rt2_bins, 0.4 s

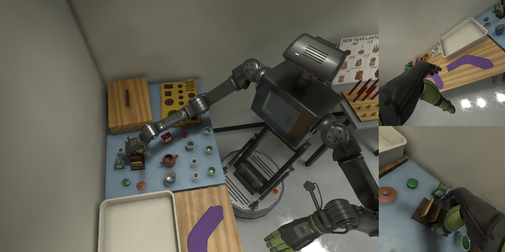R 655 -370 67, 1 -1 -100, 87 -49 1, 48, tips 15 4 125, 15 90 125, 6 43 74, -10 40 66, -21 39 60. L 435 338 344, -1 1 -100, -96 29 1, 96, tips 15 12 123, 21 -106 124, 4 -106 125, -13 -107 122, -28 -104 102. Base. Camera 773 257 1236, -33 -43 -84, -80 60 0

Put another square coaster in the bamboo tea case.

0 129 128 121 128 128 128 128 128 128 128 128 128 128 128 128 128 128 128 128 128 128 128 128 128 128 128 128 128 0 128 128 128 128 128 128 128 128 128 128 128 128 128 128 128 128 128 128
